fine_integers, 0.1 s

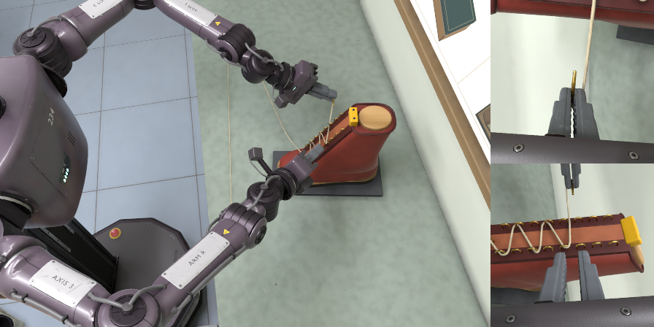R 674 46 219, 61 73 -30, 48 -4 88, 12. L 732 224 202, 87 -10 -49, -49 4 -87, 3. Base. Camera 565 -500 1103, -5 51 -86, 100 -3 -8
67376,4609,21921,12626,20479,17392,1226,73204,22432,20225,-15177,16655,-9926,272,0,0,0

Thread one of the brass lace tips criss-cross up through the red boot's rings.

68256,7032,22092,12650,20464,17396,1227,73280,20216,20335,-15219,16623,-9891,0,7,2,1
